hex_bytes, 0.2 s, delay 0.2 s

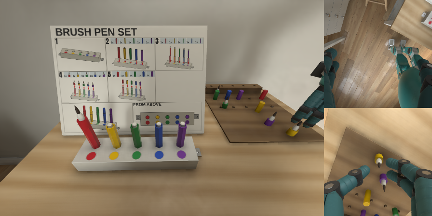R 381 207 237, 0 100 1, -84 0 -55, 26, tips 0 -22 145, 12 21 146, -12 22 147. L -410 -141 -46, 1 100 0, 91 -1 41, 126, tips 0 75 145, 12 -74 147, -12 -74 147. Base. Head -24 37. Camera 277, 0 60 80, 100 0 0

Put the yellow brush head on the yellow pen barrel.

80280289B800800800CB2800800800800800800800800800800800800800800800000800800800800800800800800800800800800800800
